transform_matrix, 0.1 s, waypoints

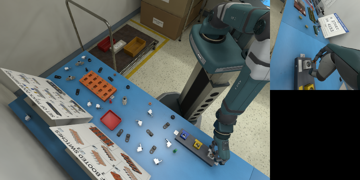R 167 538 60, 17 4 -99, 0 100 4, 5, tips 18 32 107, 19 60 108, 7 45 65. Base. Camera 579 613 870, -10 -52 -85, -99 15 2
matrix: -0.986 -0.003 0.168 0.167 0.003 0.999 0.038 0.538 -0.168 0.038 -0.985 0.060; gripper: 0.005; thumb: 0.018 0.032 0.107; index: 0.019 0.060 0.108; middle: 0.007 0.045 0.065
base: 0.000 0.000 0.000

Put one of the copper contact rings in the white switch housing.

matrix: -0.981 -0.026 0.191 0.167 -0.015 0.998 0.060 0.539 -0.193 0.056 -0.980 0.058; gripper: 0.002; thumb: 0.018 0.034 0.105; index: 0.019 0.056 0.107; middle: 0.007 0.044 0.067
base: 0.001 0.000 0.000
